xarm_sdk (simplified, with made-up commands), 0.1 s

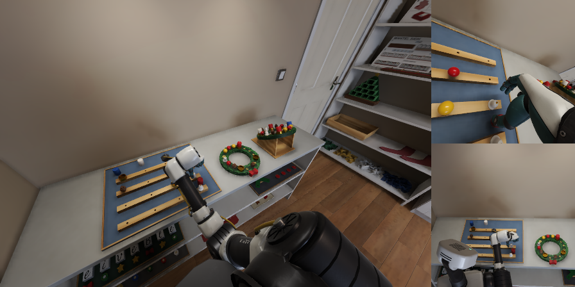R 507 -308 902, 0 0 -100, 73 -69 0, 59, tips 15 10 124, 24 84 125, 6 84 125, -10 41 66, -22 40 59. Base. Camera 71 -61 1473, 58 -53 -62, -66 -75 2
arm.set_servo_cartesian([506.6, -308.3, 901.8, 180.0, -0.1, 46.7])
arm.set_gripper_position(524)
arm.move_thumb(15.1, 9.6, 124.2)
arm.move_index(23.9, 83.9, 125.1)
arm.move_middle(5.9, 83.6, 125.3)
arm.move_ring(-10.3, 40.6, 66.2)
arm.move_little(-21.7, 39.5, 59.3)
base.move(0.0, 0.0, 0.0)

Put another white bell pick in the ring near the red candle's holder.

arm.set_servo_cartesian([507.2, -308.0, 898.1, 180.0, -0.2, 46.6])
arm.set_gripper_position(499)
arm.move_thumb(15.0, 12.7, 124.2)
arm.move_index(23.9, 80.5, 125.0)
arm.move_middle(6.0, 80.7, 125.3)
arm.move_ring(-10.4, 40.4, 65.5)
arm.move_little(-21.5, 39.5, 59.4)
base.move(0.1, -0.1, 0.0)
